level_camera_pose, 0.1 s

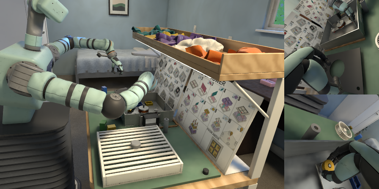R -43 471 961, 0 100 -1, -76 0 65, 21, tips 12 24 104, 18 58 105, 4 58 105. L -146 376 1271, 1 100 0, -82 0 57, 19, tips 14 -17 90, 14 -61 92, 5 -36 62. Base. Camera 521, 2 37 93, 100 -4 0
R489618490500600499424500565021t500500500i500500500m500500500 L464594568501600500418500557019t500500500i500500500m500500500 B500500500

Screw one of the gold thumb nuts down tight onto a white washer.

R489618490500600500457500590005t502510498i500491498m500496499 L463594568501600500418500557019
